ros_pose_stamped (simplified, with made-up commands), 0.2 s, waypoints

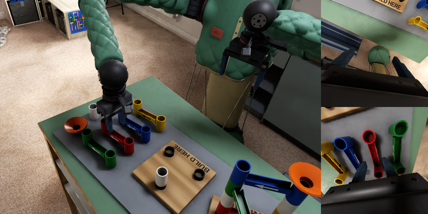R 855 -35 102, 0 0 -100, 100 -10 0, 46. L 556 238 277, 0 0 -100, 0 -100 0, 110. Camera 1280 435 742, -62 -43 -66, -61 79 6
right_pose: {position: {x: 0.8554, y: -0.0349, z: 0.1022}, orientation: {x: 0.740, y: 0.672, z: 0.000, w: 0.002}}
right_gripper: {position: 0.0456}
left_pose: {position: {x: 0.5556, y: 0.2382, z: 0.2766}, orientation: {x: 1.000, y: 0.000, z: 0.000, w: 0.001}}
left_gripper: {position: 0.1100}

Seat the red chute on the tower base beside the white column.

right_pose: {position: {x: 0.8552, y: -0.0339, z: 0.0835}, orientation: {x: 0.740, y: 0.672, z: 0.000, w: 0.002}}
left_pose: {position: {x: 0.5553, y: 0.2384, z: 0.2767}, orientation: {x: 1.000, y: 0.000, z: 0.000, w: 0.001}}
